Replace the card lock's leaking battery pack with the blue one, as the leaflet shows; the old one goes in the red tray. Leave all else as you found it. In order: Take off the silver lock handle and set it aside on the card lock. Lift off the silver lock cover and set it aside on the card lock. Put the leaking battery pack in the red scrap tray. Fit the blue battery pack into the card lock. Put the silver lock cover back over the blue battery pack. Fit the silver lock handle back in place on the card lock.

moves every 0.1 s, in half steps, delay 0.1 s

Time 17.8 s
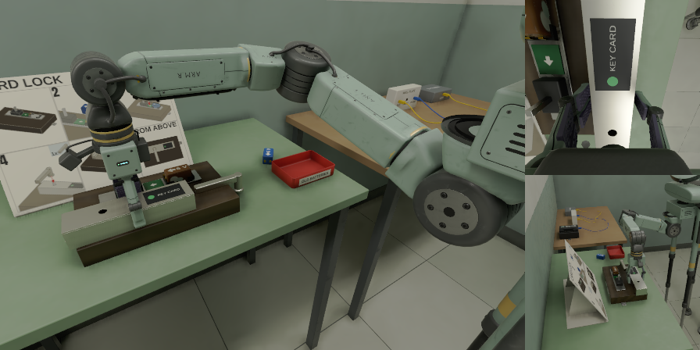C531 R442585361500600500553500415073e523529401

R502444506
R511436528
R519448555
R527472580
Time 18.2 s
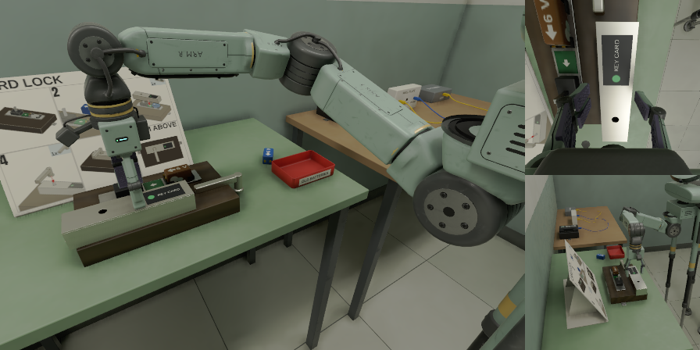C531 R443575365500600500553500415073e524525400

R530490591
R533500601
R532504599
R530522583
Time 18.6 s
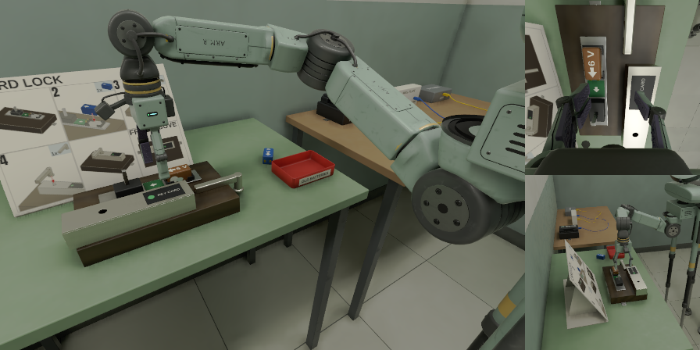C531 R450573387500600500553500415073e537525409

R524542564
R511554536
R504548513
R500528500
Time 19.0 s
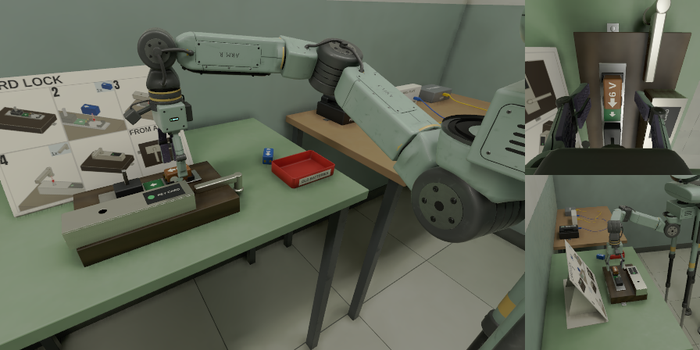C531 R454581396500600500553500415073e542529413

R499510498
hold
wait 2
R500500500500500500460
R500500500500500500460
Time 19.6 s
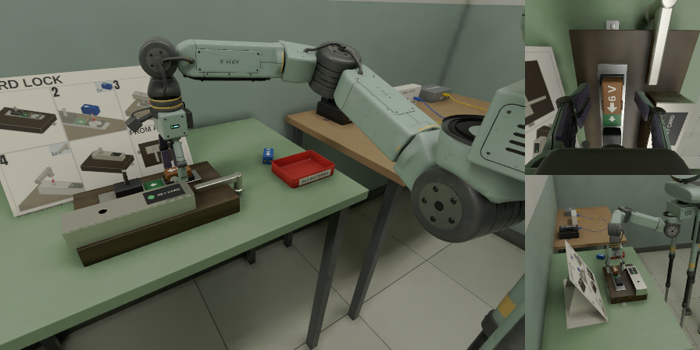C531 R454584396500600500553500415073e542530414

R500500500500500500460
R500500500500500500460
R500500500500500500460
R500500500500500500460
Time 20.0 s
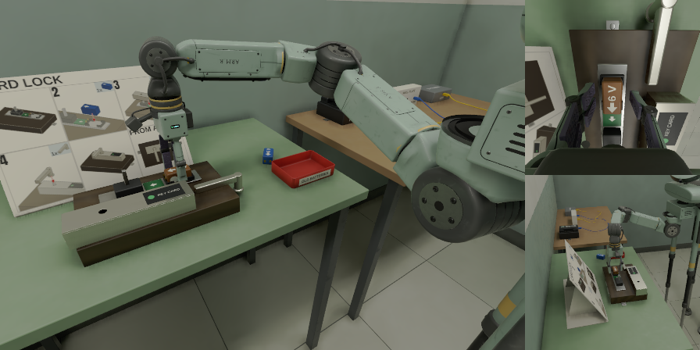C531 R454584396500600500553500415052e542530414

R500500500500500500460
R500500500500500500465
hold
hold
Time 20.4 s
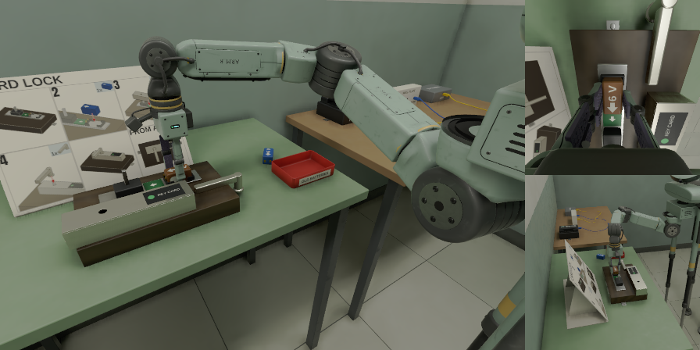C531 R454584396500600500553500415031e542530414

hold
hold
R500492500
R500480500
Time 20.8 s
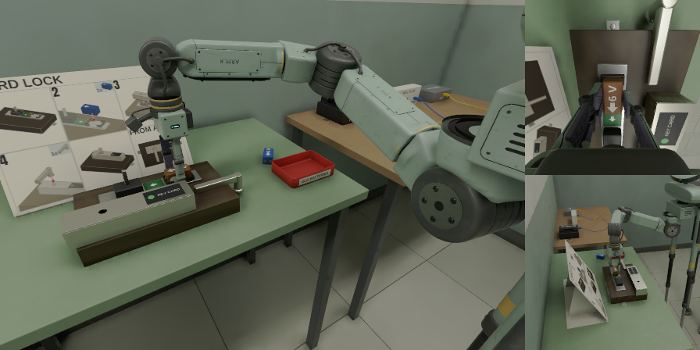C531 R454584396500600500553500415030e542530414

R505460503
R514438504
R535442512
R566470526
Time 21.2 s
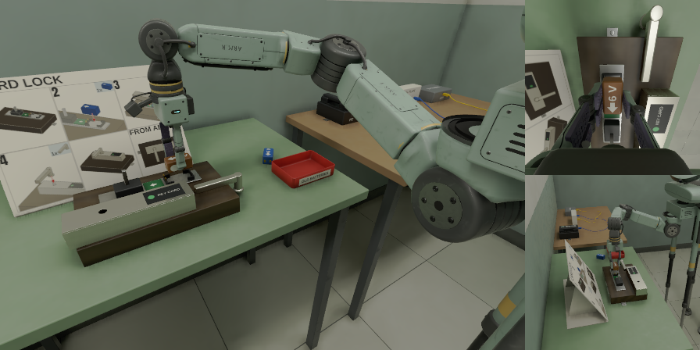C531 R456575397500600500553500415030e543527413

R588492534
R599498537
R599502536499502498500
R597502535
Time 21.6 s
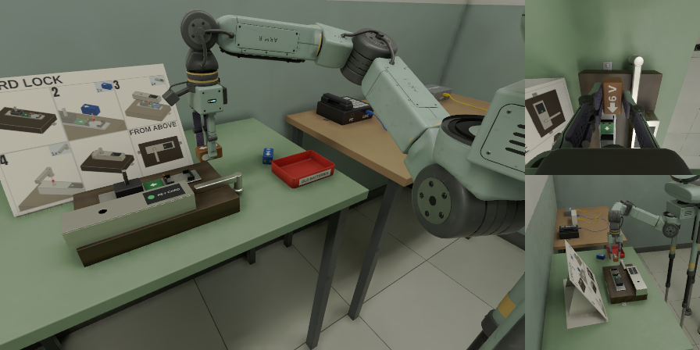C531 R474572404499600501552501415030e560524418

R597504537
R597504535
R597508535
R597510535
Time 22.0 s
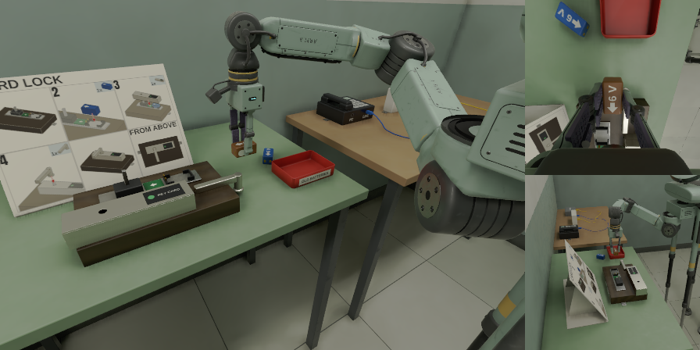C531 R495573411500600501552501414030e581525421

R595512536
R595512536
R597516535
R597516535
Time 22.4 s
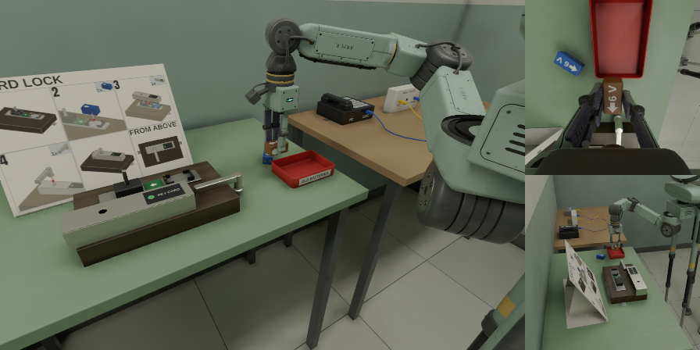C531 R516576419500600500552501415030e602529419

R583520531
R566524526
R543522516
hold
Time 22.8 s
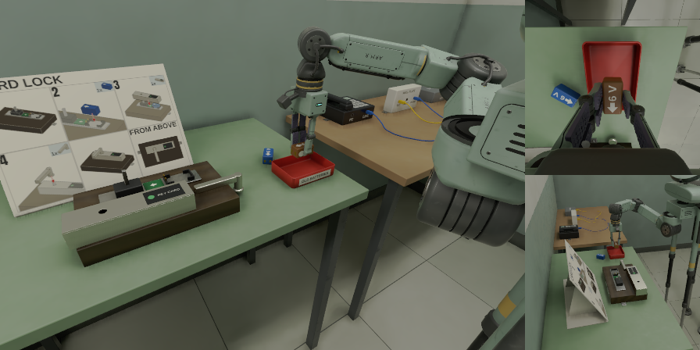C531 R532581425500600500552500414030e619535415

R502502501
hold
hold
R500498500
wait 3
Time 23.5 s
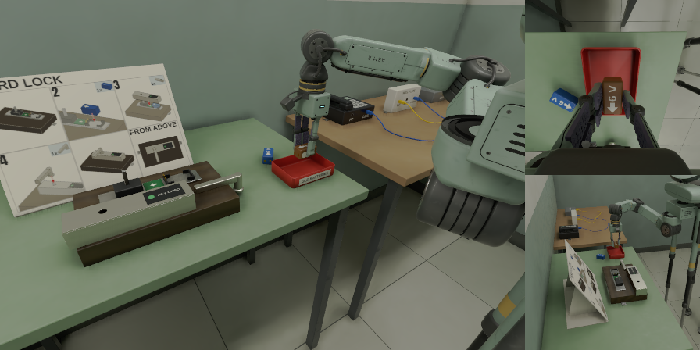C531 R533581425500600500552500415030e621536414

R500522500
R500542500
R500554500
R500552500
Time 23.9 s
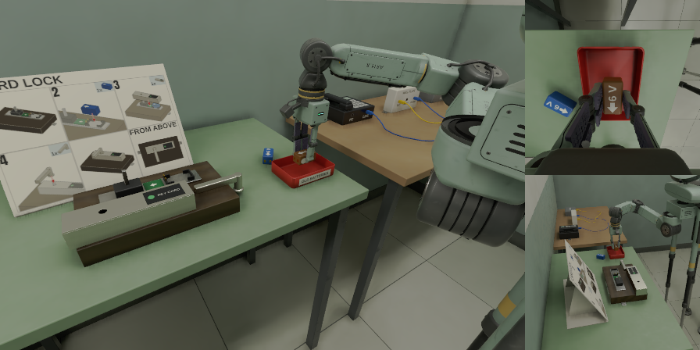C531 R533589426500600500552500415030e622539415

R500542500
R500528500
R500512500
hold
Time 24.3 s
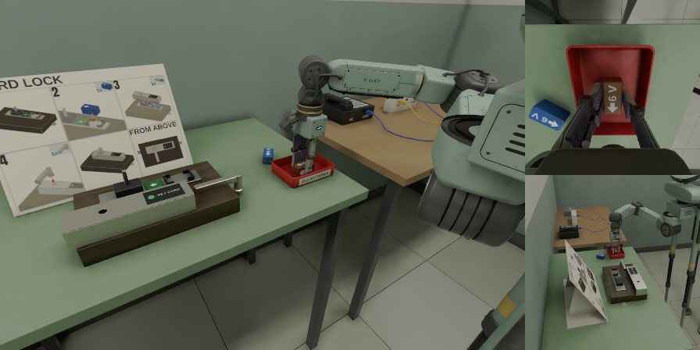C531 R533595426500600500552500414030e622542415

R500500500
hold
R500500500498500501519
hold
R500498500500500500500
hold
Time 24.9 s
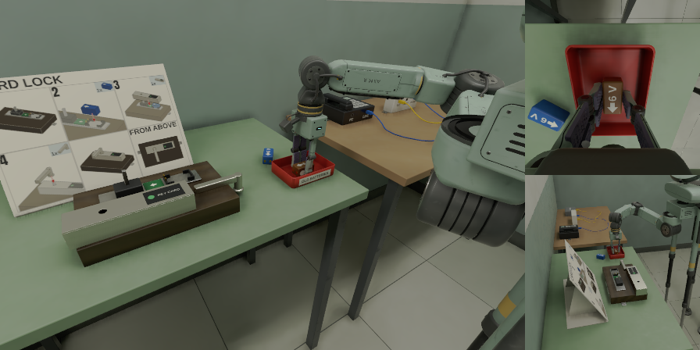C531 R533595426500600500552500414034e622543415

R500494500
R500470500500498500500
R498444501500492500500
R490442507500474500500
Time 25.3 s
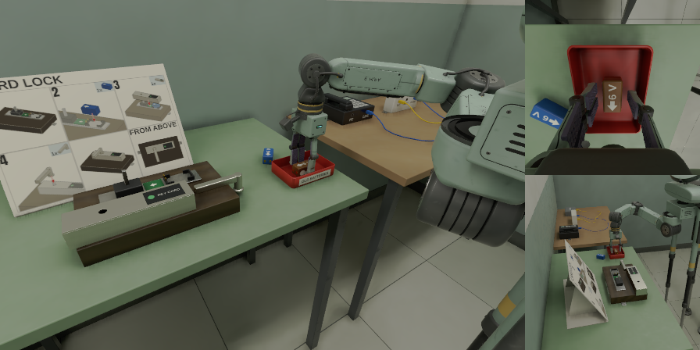C531 R533593426500600500552500415049e622541415

R477456515500456500500
R461474529500446500500
R447490537500446500500
R440498542500446500500e439484521
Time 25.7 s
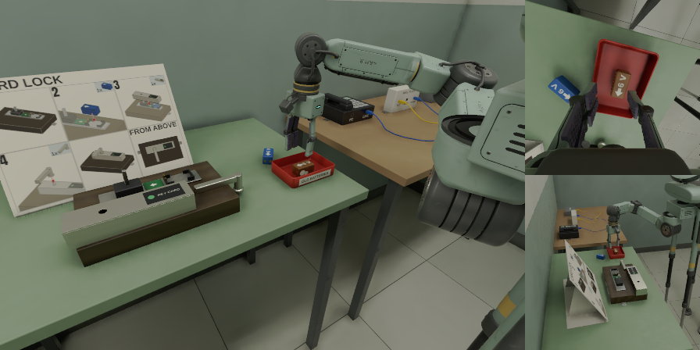C531 R528583429500600500574500433049e616539417

R438500544500446500500e438472515
R440500544502446499500e436490517
R442502543502448501500
R452508536502452501500
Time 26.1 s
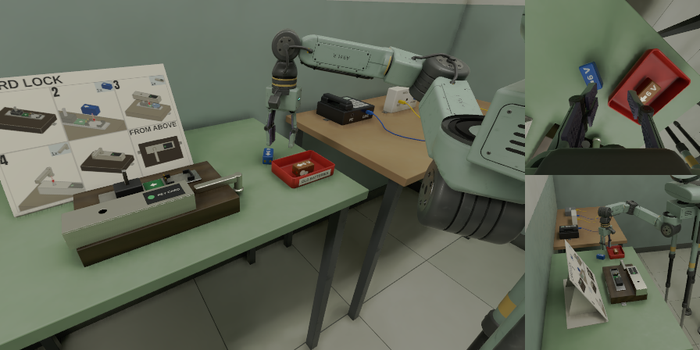C531 R515582438500600499594499467049e603536422

R468514525501460502500
R483510512500478500500
hold
R500500500
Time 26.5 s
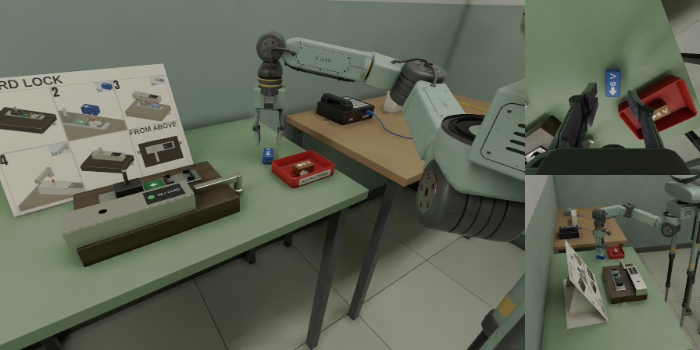C531 R508584444500600499600500495049e594539424

R502500499502500501500
hold
hold
R502526506500504500503
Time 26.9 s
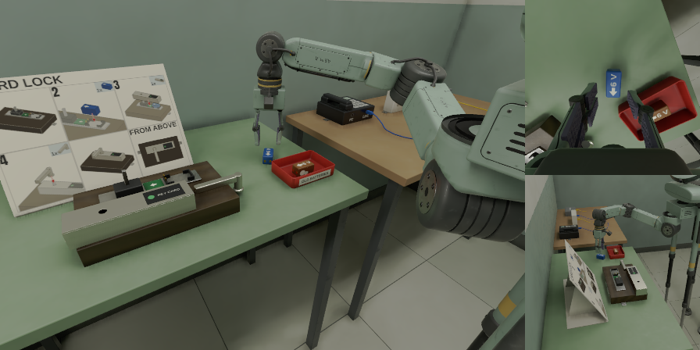C531 R508584444500600500600500495049e595539424

R505552509500506500500
R504560507
R501548502
R502528499
